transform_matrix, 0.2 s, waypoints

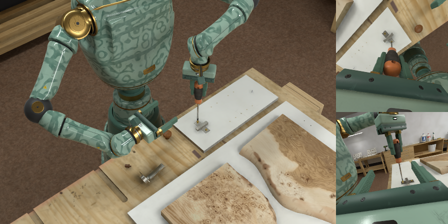R 394 -127 1062, 0 99 10, 100 0 1, 96. L 417 15 1090, 1 0 -100, -79 -61 -1, 31. Base. Camera 1263 -820 2274, -52 43 -74, 64 76 -1
right matrix: -0.006 1.000 -0.004 0.394 -0.101 0.004 0.995 -0.127 0.995 0.006 0.101 1.062; gripper: 0.096
left matrix: 0.608 -0.794 0.010 0.417 -0.794 -0.608 -0.002 0.015 0.008 -0.006 -1.000 1.090; gripper: 0.031
base: 0.000 0.000 0.000

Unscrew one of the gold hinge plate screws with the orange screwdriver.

left matrix: 0.215 -0.977 0.007 0.417 -0.977 -0.215 -0.006 0.015 0.008 -0.006 -1.000 1.091; gripper: 0.022
